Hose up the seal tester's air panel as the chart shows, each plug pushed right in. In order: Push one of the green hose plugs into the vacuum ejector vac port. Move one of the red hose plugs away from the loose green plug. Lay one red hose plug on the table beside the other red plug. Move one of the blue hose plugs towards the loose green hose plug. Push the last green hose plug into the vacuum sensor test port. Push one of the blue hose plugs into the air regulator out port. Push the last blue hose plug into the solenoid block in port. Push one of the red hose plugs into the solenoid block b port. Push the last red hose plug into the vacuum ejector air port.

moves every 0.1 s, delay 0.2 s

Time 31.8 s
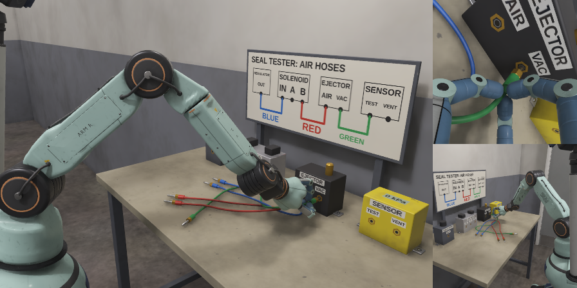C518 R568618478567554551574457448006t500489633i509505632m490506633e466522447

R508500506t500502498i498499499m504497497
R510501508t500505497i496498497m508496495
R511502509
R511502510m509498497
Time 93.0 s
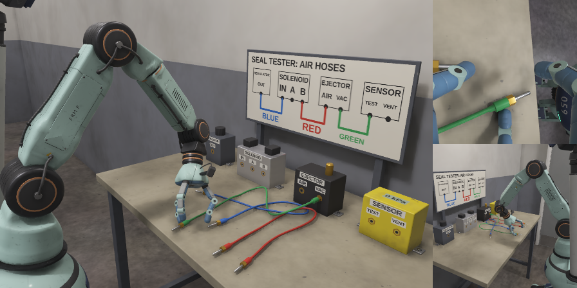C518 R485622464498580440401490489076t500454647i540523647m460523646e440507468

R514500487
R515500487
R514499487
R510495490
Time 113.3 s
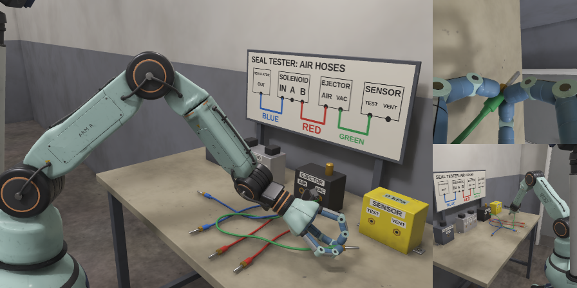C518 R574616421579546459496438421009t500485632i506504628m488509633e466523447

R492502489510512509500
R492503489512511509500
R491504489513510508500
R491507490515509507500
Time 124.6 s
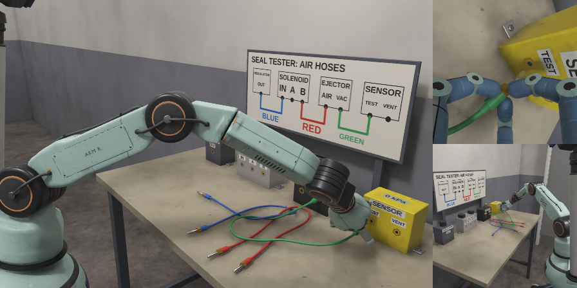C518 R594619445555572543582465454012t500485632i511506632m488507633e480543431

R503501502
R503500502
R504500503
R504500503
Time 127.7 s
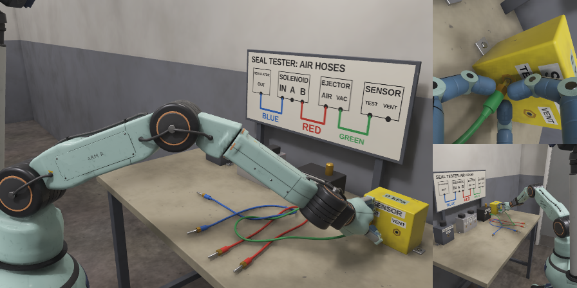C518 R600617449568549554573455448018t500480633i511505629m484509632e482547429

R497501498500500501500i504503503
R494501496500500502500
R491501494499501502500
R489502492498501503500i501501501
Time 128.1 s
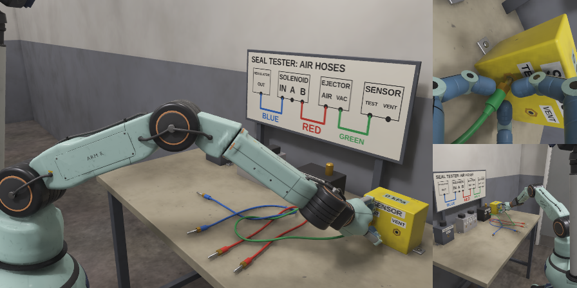C518 R599618449568550554574456448021t500480633i515508631m483509632e482547429

R490502492498501503500i501501501
R492502493499501503500
R495501497
hold
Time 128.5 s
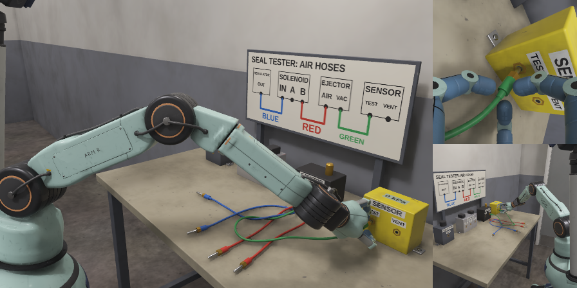C518 R596619446567553552574458448022t500480633i516509632m483509632e480543429

R500500500
Rt500505500i496498500m504498500
hold
Rt500505500i496497500m504498500
Rt500504500i496497500m504498500
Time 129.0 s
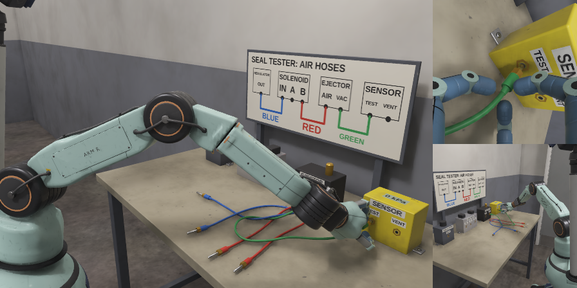C518 R594619445566554552575459448021t500481633i516509633m484509632e480542428

Rt500504500i500499500m504498500
Rt500504500m504498500
Rt500505499i500500499m504498500
Rt500505499m504498500
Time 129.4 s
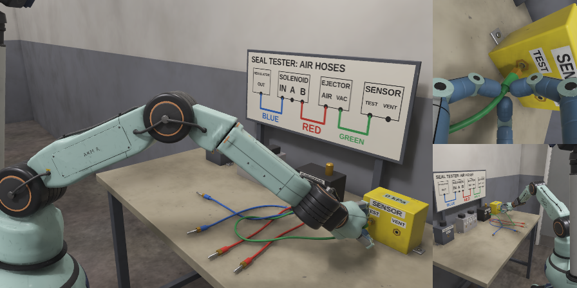C518 R594619445566554552575459448011t500487633i513508633m489506633e480542428

R501500501t500501500m504497500
R503500503t500502498i498499499m502498498
R506500505t500505497i495497497m505496496
R508500506
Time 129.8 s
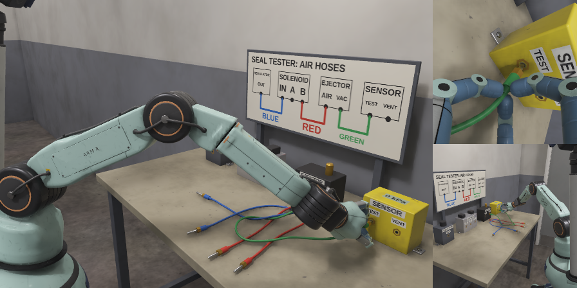C518 R594619445566554552575459448008t500489634i513508633m491506633e479542428

R508501506t500505497m505497497
R509501507
R511501509
R511502509t500506498i496497499m506497497
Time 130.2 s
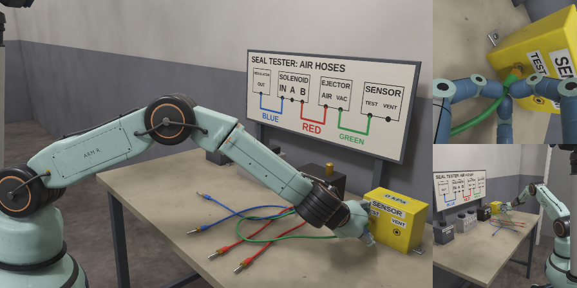C518 R596619446566554552575459448007t500489633i512507631m491505632e480543429

R510502508t500506497i495497498m507496496
Rt500505498i496498499m505498498
hold
R507502507
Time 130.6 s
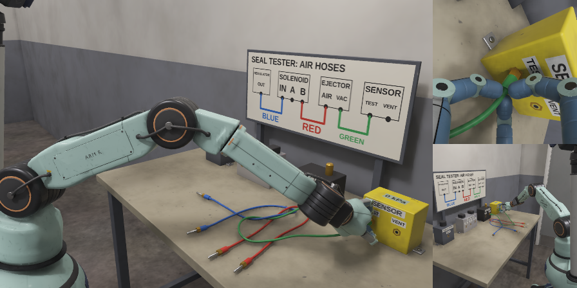C518 R598618448566554552575459448007t500488632i511506630m491504632e481545429

hold
hold
hold
R504502504
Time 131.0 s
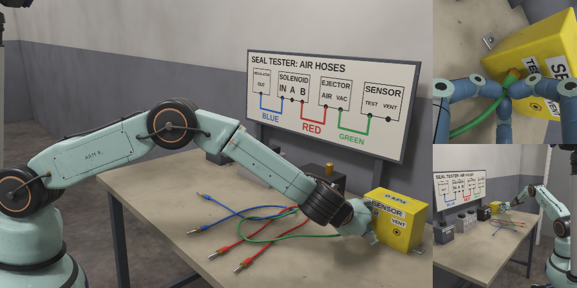C518 R598618448566554552575459448007t500488632i511506630m491504631e481545429

R500502501
R499502500
R499502500
hold
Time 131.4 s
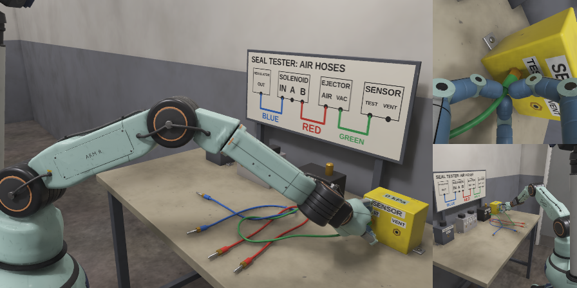C518 R598618448566554552575458448007t500489633i511507631m491505632e481545429

hold
hold
hold
hold
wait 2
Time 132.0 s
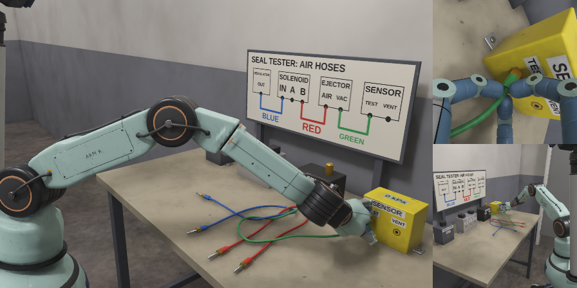C518 R597618447566554552575458448008t500489633i512507632m491505632e481544429

hold
hold
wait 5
Rt500503498i497498498m504498498
Rt500498499i501500499m499501499
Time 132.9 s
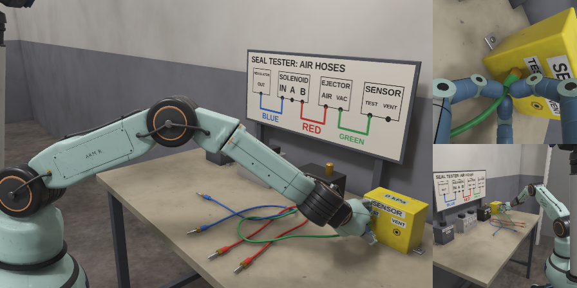C518 R597618447566554552575458448008t500489633i512507632m491505632e481544429

Rt500491499i506503500m492504500
Rt500489500i507504501m491506500
Ri507504501m491505501
Ri503502501m495503501
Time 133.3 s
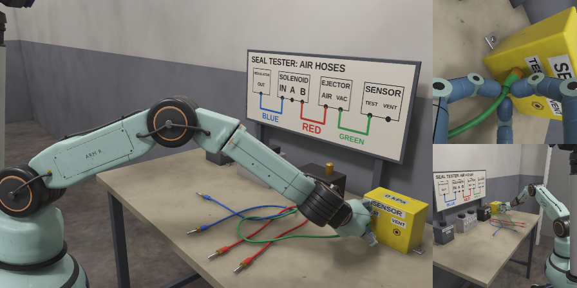C518 R597619447566554552575459448016t500484632i515509632m487507632e481544429

Rt500499500m498501500
hold
hold
hold
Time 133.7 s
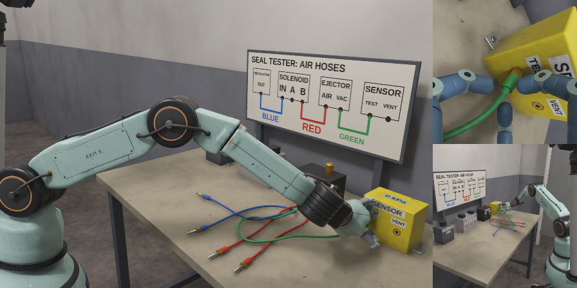C518 R598619447566554552575459448029t500478633i519511633m481511632e481544429

R497498498
R493496495
R487492491
R482489488500499500500t500495500i505503500m495503500
R475485490500495501500t500494500i506503500m494503500
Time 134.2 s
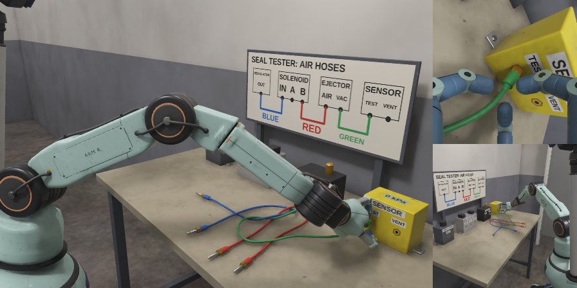C518 R595618446566554552575459448029t500478633i519511633m481511632e480543429

R469482495501491503500i504502500m496502500
R463479500501487504500t500492504i512507509m488507510
R459478505501484505500t500495504i504502500m496502500
R456479507501483505500t500492506i512507511m488507511
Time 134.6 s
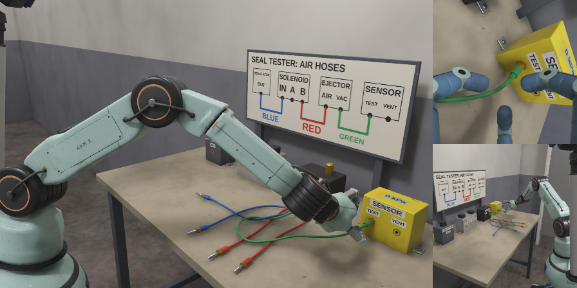C518 R583611443560555558580460455040t500472633i524514633m476514633e475533427

R455482507502482505500t500492506i506503505m494503505
R453487507502480506500t500485509i514508508m486508508
R452493508501480506500t500485507i511506504m489506504
R450497508501481505500
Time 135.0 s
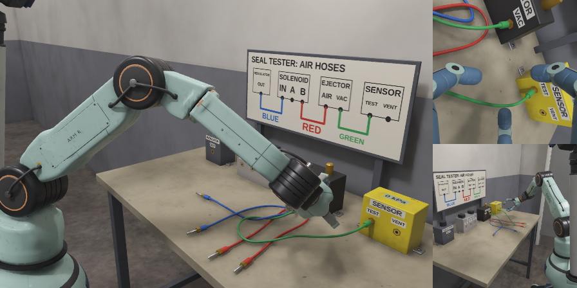C518 R563602446540557572591466476065t500462641i536521643m464520643e468524426

R449499509501481505500
R449500509501480506500m499501500
R450500509501480506500t500498500
R450500509500481506500
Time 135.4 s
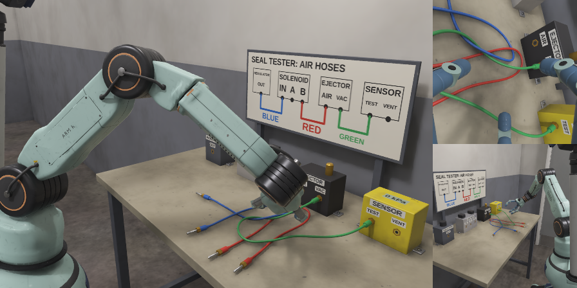C518 R543601449519558579596472498088t500449647i545526647m454526647e463519426

R450501509499481505500t500499500
R453503509497482504500
R456504509494483503500
R458507508491484501500
